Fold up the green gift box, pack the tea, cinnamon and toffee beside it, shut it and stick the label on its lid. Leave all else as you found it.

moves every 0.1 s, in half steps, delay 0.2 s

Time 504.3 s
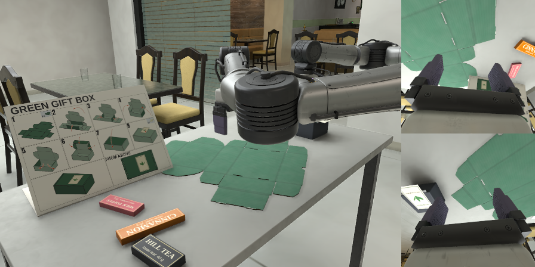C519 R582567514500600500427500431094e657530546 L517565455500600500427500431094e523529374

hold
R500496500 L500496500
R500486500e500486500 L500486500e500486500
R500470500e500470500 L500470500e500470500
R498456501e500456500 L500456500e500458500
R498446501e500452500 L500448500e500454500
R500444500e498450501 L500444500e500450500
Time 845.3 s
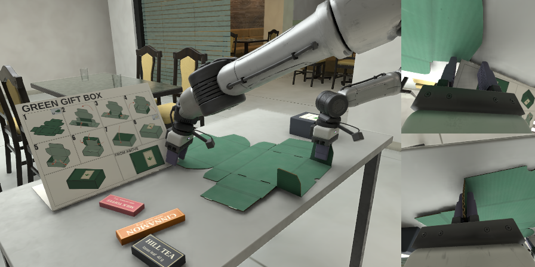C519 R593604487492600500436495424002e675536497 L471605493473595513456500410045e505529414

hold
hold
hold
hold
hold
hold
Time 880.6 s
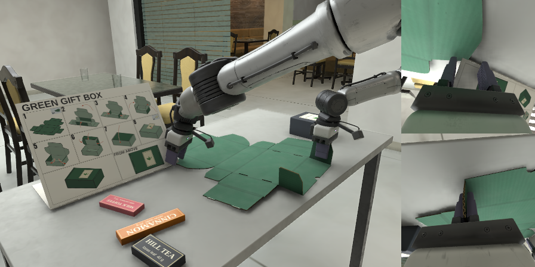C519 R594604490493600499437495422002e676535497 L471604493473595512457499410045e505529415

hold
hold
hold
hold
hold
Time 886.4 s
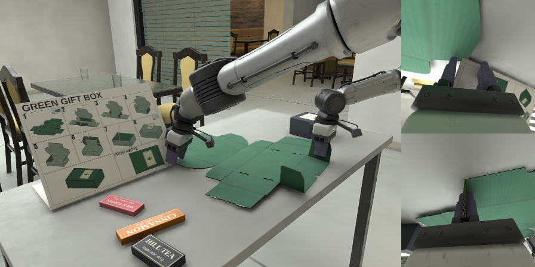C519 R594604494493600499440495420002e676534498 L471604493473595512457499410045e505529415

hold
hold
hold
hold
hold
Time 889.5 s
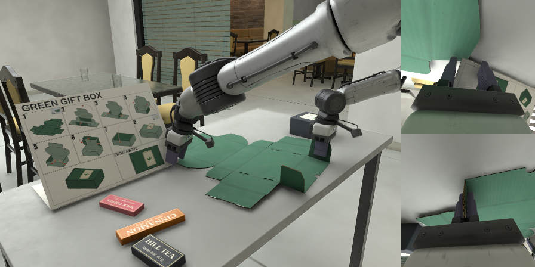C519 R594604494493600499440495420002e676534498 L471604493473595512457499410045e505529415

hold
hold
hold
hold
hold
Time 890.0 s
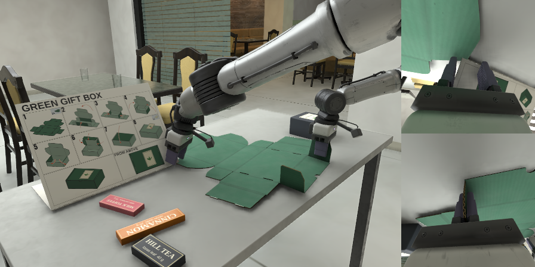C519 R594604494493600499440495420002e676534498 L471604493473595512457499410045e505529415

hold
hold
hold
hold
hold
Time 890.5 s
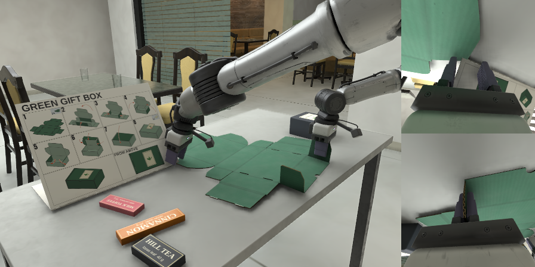C519 R594604494493600499440495420002e676534498 L471604493473595512457499410045e505529415

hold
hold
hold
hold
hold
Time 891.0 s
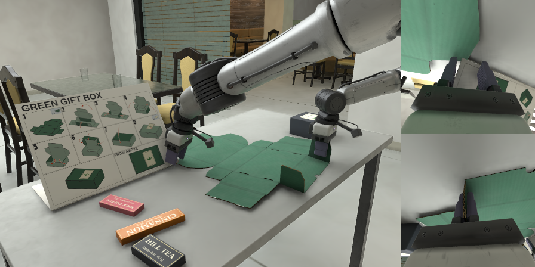C519 R594604494493600499440495420002e676534498 L471604493473595512457499410045e505529415

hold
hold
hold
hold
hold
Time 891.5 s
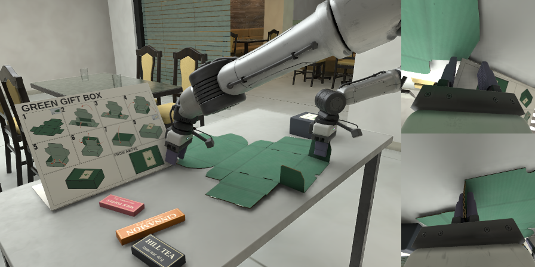C519 R594604494493600499440495420002e676534498 L471604493473595512457499410045e505529415

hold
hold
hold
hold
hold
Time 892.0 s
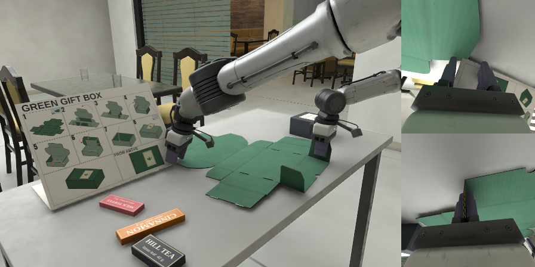C519 R595604494493600499440495420002e676534498 L471604493472595512457499410045e505529415

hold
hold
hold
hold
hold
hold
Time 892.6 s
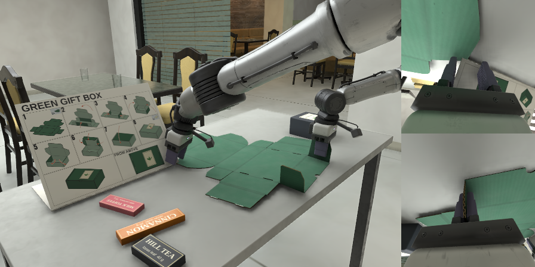C519 R594604494493600499440495420002e676534498 L471604493473595512457499410045e505529415

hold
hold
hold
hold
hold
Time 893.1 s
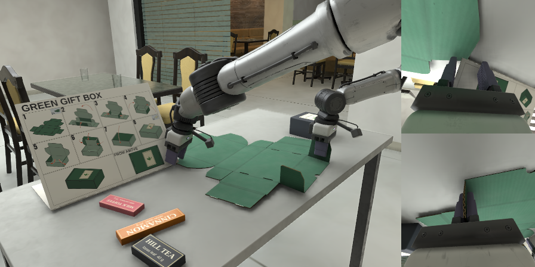C519 R594604494493600499440495420002e676534498 L471604493473595512457499410045e505529415

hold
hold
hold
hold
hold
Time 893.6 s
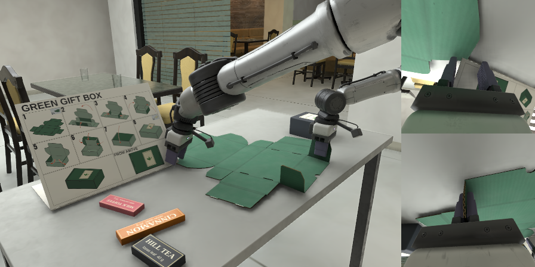C519 R594604494493600499440495420002e676534498 L471604493472595512457499410045e505529415

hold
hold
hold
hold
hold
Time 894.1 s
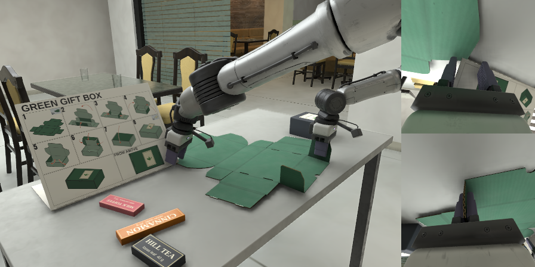C519 R594604494493600499440495420002e676534498 L471604493472595512457499410045e505529415

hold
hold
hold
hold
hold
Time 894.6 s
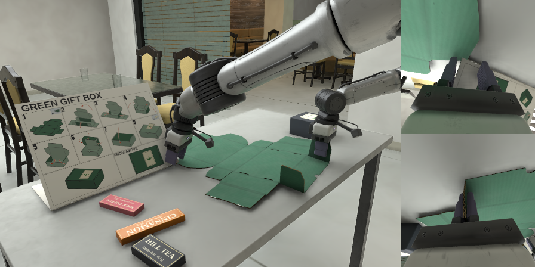C519 R594604494493600499440495420002e676534498 L471604493473595512457499410045e505529415

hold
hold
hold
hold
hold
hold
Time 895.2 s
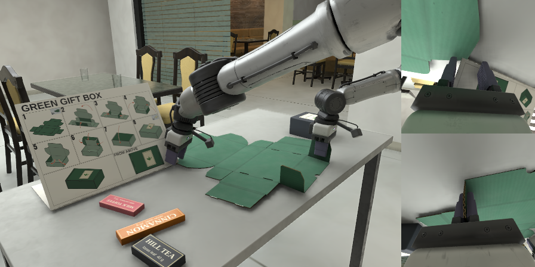C519 R594604494493600499440495420002e676534498 L471604493473595512457499410045e505529415

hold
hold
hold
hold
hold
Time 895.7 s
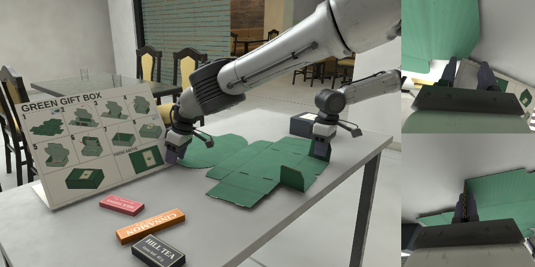C519 R594604494493600499440495420002e676534498 L471604493472595512457499410045e505529415

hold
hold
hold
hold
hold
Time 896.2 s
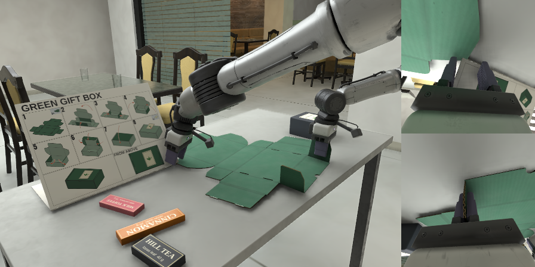C519 R594604494493600499440495420002e676534498 L471604493473595512457499410045e505529415

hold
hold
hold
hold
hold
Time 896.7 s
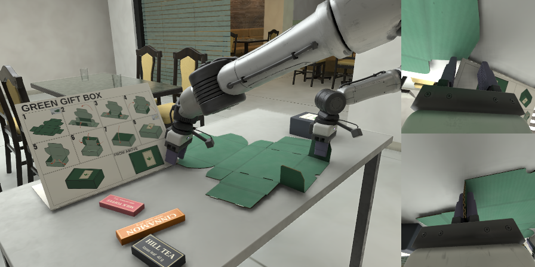C519 R595604494494600499440495420002e676534498 L471604493472595512457499410045e505529415

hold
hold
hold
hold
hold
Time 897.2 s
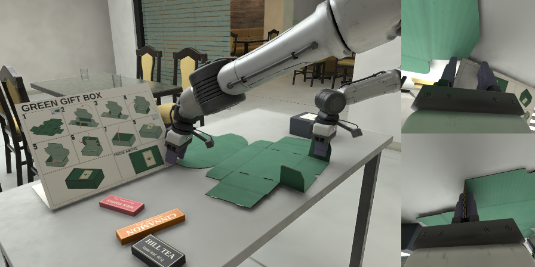C519 R595604494493600499440495420002e676534498 L471604493472595512457499410045e505529415

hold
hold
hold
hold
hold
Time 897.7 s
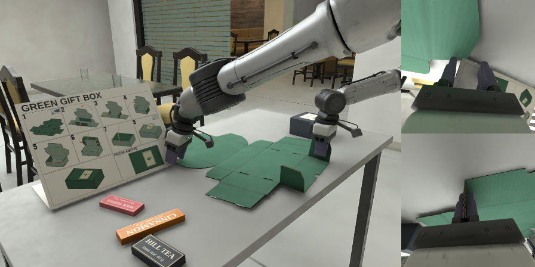C519 R595604494493600499440495420002e676534498 L471604493473595512457499410045e505529415

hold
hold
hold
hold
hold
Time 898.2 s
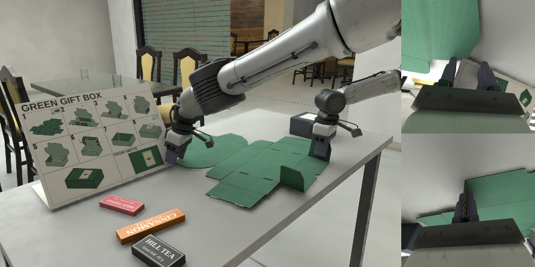C519 R595604494493600499440495420002e676534498 L471604493472595512457499410045e505529415

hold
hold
R539514511
R540514517503504485500
R540514520
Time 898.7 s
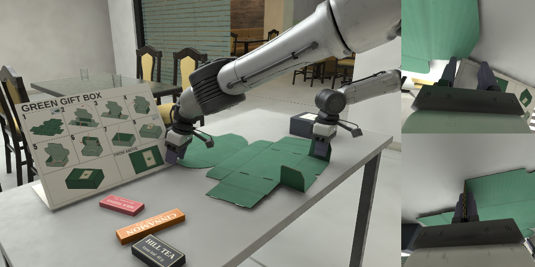C519 R595604494493600499440495420002e676534498 L471604493472595512457499410045e505529415

R541514522503504485504
R542514524
R542514524503504485500
R543514519
hold
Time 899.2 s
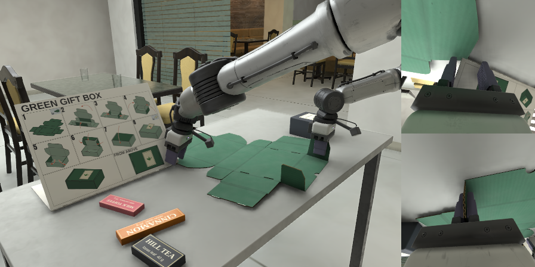C519 R595604497493600498442495419002e676533498 L471604493473595512457499410045e505529415

hold
hold
hold
hold
hold
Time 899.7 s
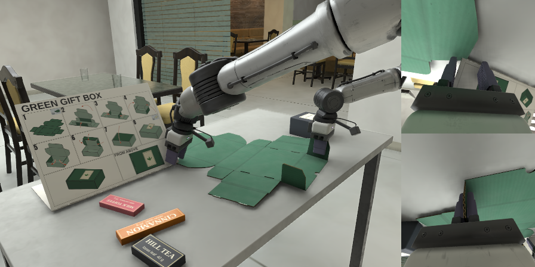C519 R595604498493600498443494418002e676533498 L471604493473595512457499409045e505529415

hold
hold
hold
hold
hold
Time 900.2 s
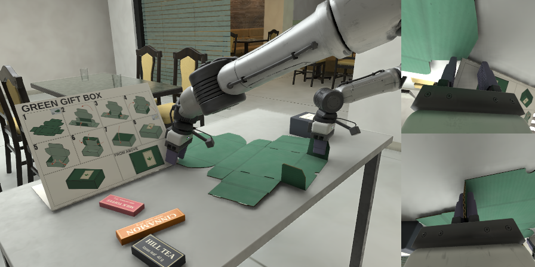C519 R595604498493600498443495418002e676533498 L471604493473595512457499410045e505529415

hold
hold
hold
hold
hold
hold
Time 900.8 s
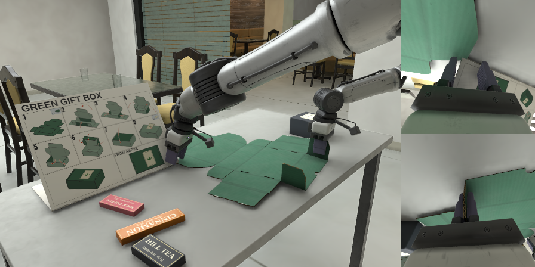C519 R595604498493600499442495418002e676533498 L471604493473595512457499410045e505529415

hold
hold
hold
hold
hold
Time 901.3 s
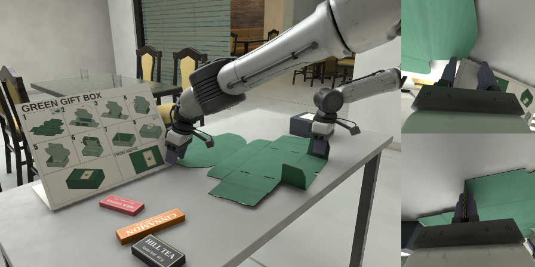C519 R595604498493600498442495418002e676533498 L471604493473595512457499410045e505529415

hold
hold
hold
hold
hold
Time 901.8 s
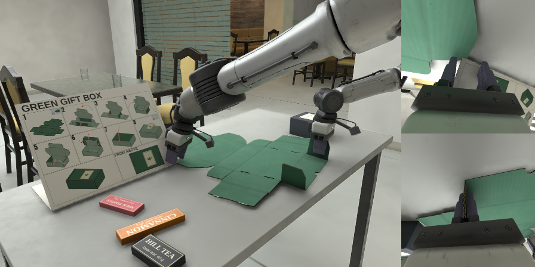C519 R595604498493600498442495418002e676533498 L471604493473595512457499410045e505529415

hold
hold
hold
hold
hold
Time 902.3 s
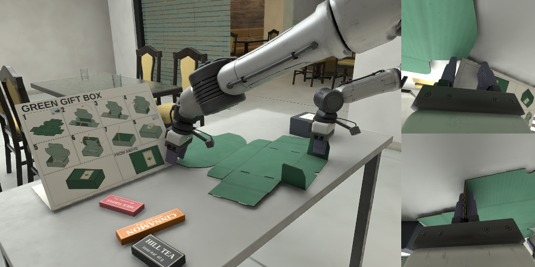C519 R595604498493600498442495418002e676533498 L471604493473595513457500410045e505529415

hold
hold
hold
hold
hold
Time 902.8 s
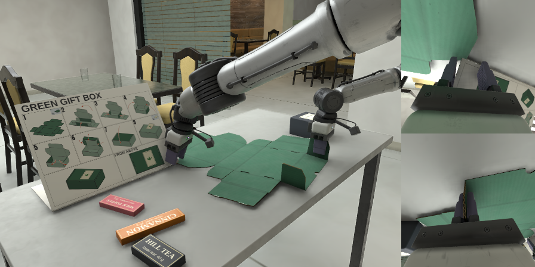C519 R595604498493600499442495418002e676533498 L471604493473595513457500410045e505529415

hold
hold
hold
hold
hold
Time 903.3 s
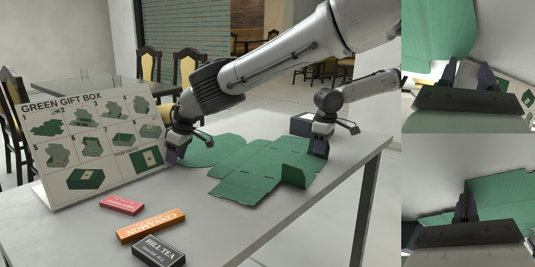C519 R595604498493600498442495418002e676533498 L471604493473595513457500410045e505529415

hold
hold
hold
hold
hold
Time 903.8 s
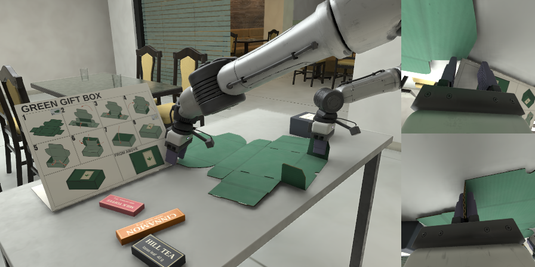C519 R595604498493600498442495418002e676533498 L471604493473595513457500410045e505529415

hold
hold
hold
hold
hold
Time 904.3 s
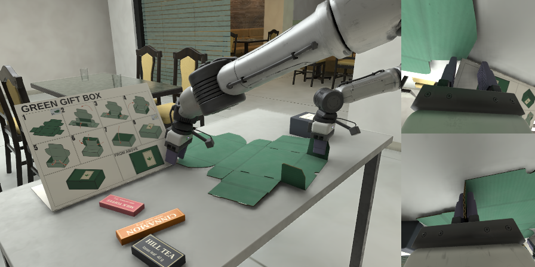C519 R595604498493600499442495418002e676533498 L471604493473595513457500410045e505529415

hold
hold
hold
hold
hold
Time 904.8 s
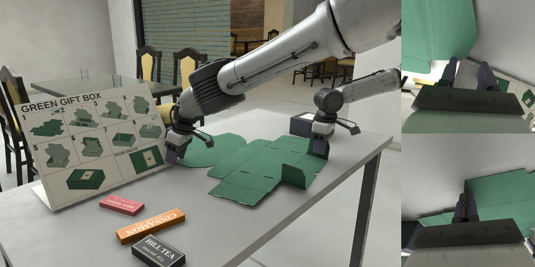C519 R595604498493600498442495418002e676533498 L471604493473595513457500410045e505529415

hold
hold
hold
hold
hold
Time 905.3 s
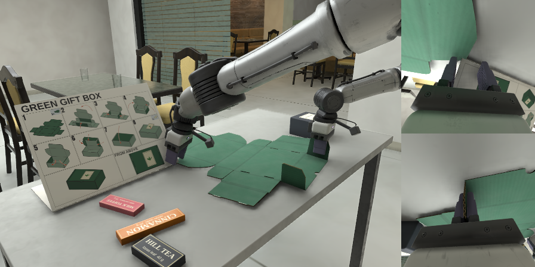C519 R595604498493600498442495418002e676533498 L471604493473595513457500410044e505529414

R541514505503506485500
hold
hold
hold
hold
hold
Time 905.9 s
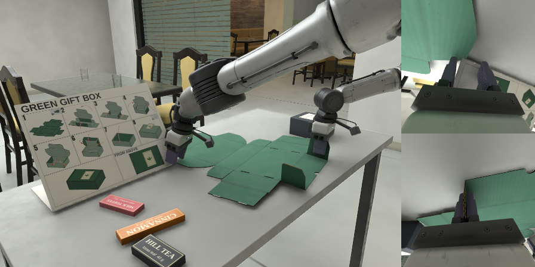C519 R595604498493600499442495418002e676533498 L471604493473595513457500410044e505529415

hold
hold
hold
hold
hold
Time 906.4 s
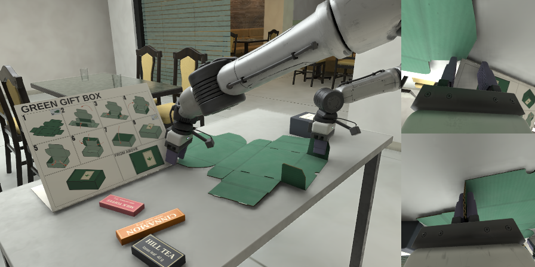C519 R595604498493600499442495418002e676533498 L471604493473595513457500410044e505529414

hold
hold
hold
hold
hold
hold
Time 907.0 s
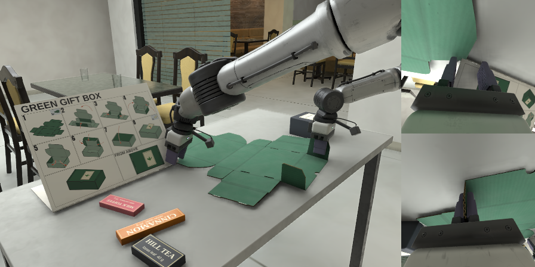C519 R595604498493600499442495418002e676533498 L471604493473595513457500410044e505529414

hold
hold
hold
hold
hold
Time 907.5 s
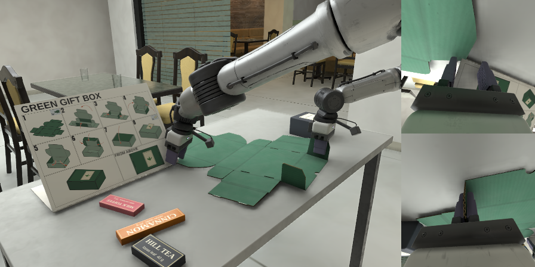C519 R595604498493600498442495418002e677533498 L471604493473595513457500410044e505529414

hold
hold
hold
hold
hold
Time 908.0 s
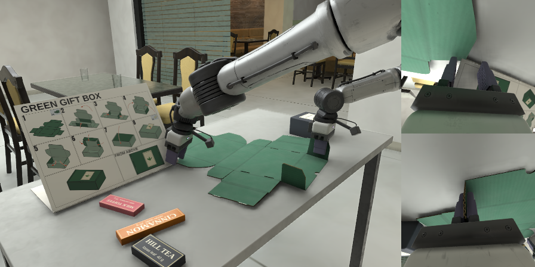C519 R595604498493600498442495418002e677533498 L471604493473595513457500410044e505529414

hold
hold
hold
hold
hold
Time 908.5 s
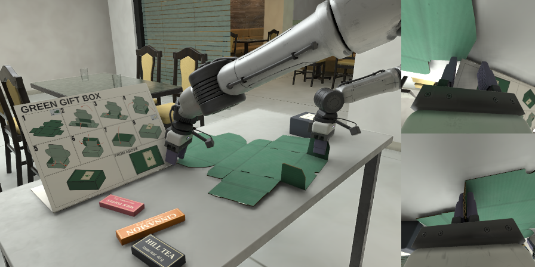C519 R595604498493600499442495418002e676533498 L471604493473595513457500410044e505529415

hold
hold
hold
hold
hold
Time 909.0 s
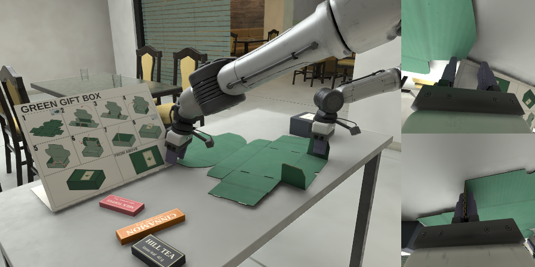C519 R595604498493600499442495418002e676533498 L471604493473595513457500410044e505529414

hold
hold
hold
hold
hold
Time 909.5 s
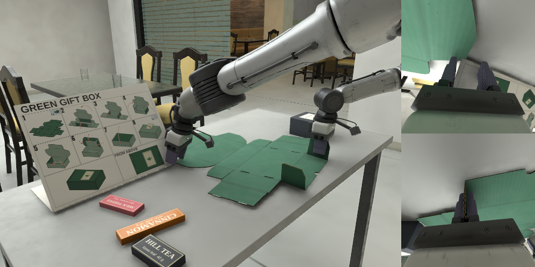C519 R595604498493600499442495418002e676533498 L471604493473595513457500410044e505529415

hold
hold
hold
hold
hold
